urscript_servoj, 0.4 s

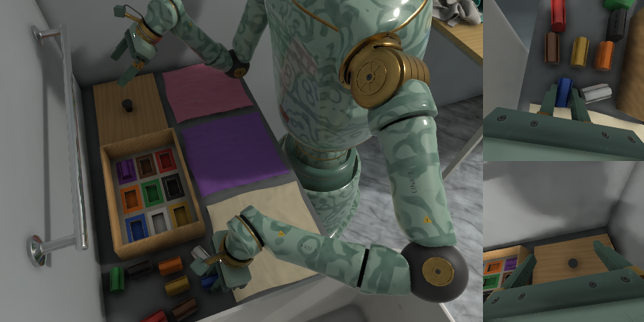R joints 28 3 0 131 143 118 142, 553 -251 177, 76 -1 -65, 0 -100 1, 110. L joints 41 69 -52 119 66 -75 69, 480 343 23, 40 -1 -92, -4 -100 -1, 25. Torso joints 227. Base. Camera 503 583 782, -21 -55 -81, -94 35 -1
servoj([0.4831, 0.0556, 0.0028, 2.2884, 2.4878, 2.0627, 2.4773]) # right
rq_move(0) # right
servoj([0.7110, 1.2048, -0.9034, 2.0687, 1.1568, -1.3166, 1.2030]) # left
rq_move(196) # left
set_torso([0.227])
set_base([0.000, 0.000, 0.0000])

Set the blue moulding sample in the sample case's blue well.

servoj([0.4827, 0.0560, 0.0034, 2.2894, 2.4883, 2.0631, 2.4770]) # right
servoj([0.7349, 1.2198, -0.8932, 2.0969, 1.1992, -1.3538, 1.2172]) # left
rq_move(204) # left
